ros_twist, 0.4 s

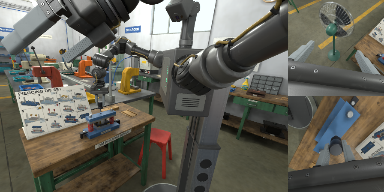R 524 -165 198, 0 0 -100, 99 13 0, 31. L 409 449 530, 80 4 -60, -6 -99 -15, 110. Base. Camera 237 702 536, 0 -96 -29, -100 -1 6

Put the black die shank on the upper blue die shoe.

right_twist: {linear: {x: -0.003, y: 0.001, z: -0.013}, angular: {x: 0.00, y: 0.00, z: 0.00}}
right_gripper: {position: 0.000}
left_twist: {linear: {x: 0.000, y: 0.000, z: 0.000}, angular: {x: 0.00, y: 0.00, z: 0.00}}
left_gripper: {position: 0.110}
cmd_vel: {linear: {x: 0.000, y: 0.000}, angular: {z: 0.000}}
